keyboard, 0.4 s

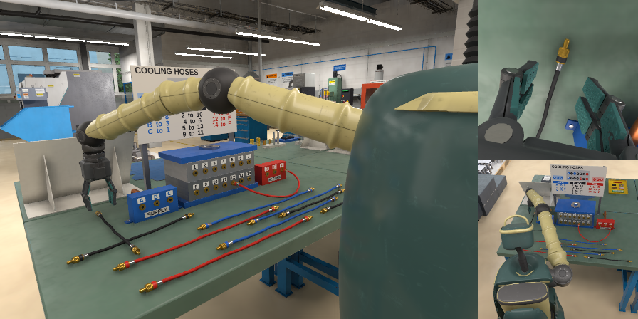R -483 329 931, -2 100 3, 78 0 62, 63. Base. Camera 391, -1 21 98, 100 3 0

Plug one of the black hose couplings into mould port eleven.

> a1 f27 s4 x37
